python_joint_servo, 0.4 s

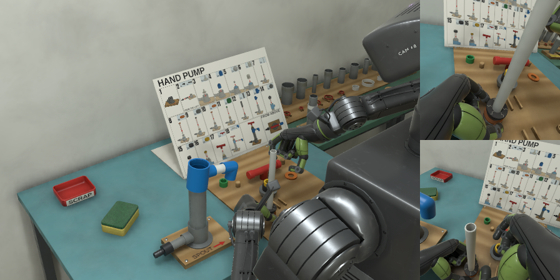R joints 83 65 -102 126 43 -43 93, 448 -158 150, 1 47 -88, 100 -5 -1, 29, tips 16 16 107, 16 78 108, 6 43 74, -10 41 66, -21 39 60. L joints 16 8 -45 93 19 -39 60, 450 -121 19, -3 -76 -65, -100 4 -1, 19, tips 16 -23 124, 15 -69 125, 7 -44 65, -10 -42 58, -22 -41 52. Torso joints 450. Base. Camera -280 652 902, 66 -53 -53, -63 -78 0
right.servo_j([1.451, 1.139, -1.778, 2.191, 0.748, -0.742, 1.621])
right.gripper.move(0.029)
right.move_thumb(0.016, 0.016, 0.107)
right.move_index(0.016, 0.078, 0.108)
right.move_middle(0.006, 0.043, 0.074)
right.move_ring(-0.010, 0.041, 0.066)
right.move_little(-0.021, 0.039, 0.060)
left.servo_j([0.282, 0.135, -0.788, 1.618, 0.337, -0.689, 1.039])
left.gripper.move(0.019)
left.move_thumb(0.016, -0.023, 0.124)
left.move_index(0.015, -0.069, 0.125)
left.move_middle(0.007, -0.044, 0.065)
left.move_ring(-0.010, -0.042, 0.058)
left.move_little(-0.022, -0.041, 0.052)
torso.move(0.450)
base.move(0.000, 0.000, 0.000)

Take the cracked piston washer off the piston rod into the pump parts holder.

right.servo_j([1.238, 1.070, -1.809, 2.066, 0.425, -0.631, 1.788])
right.move_thumb(0.015, 0.016, 0.107)
right.move_index(0.015, 0.078, 0.108)
right.move_little(-0.021, 0.039, 0.059)
left.servo_j([0.281, 0.133, -0.789, 1.611, 0.336, -0.683, 1.037])
left.gripper.move(0.004)
left.move_thumb(0.016, -0.030, 0.123)
left.move_index(0.016, -0.063, 0.124)
left.move_middle(0.007, -0.045, 0.065)
left.move_ring(-0.011, -0.042, 0.058)
left.move_little(-0.021, -0.041, 0.052)
torso.move(0.452)
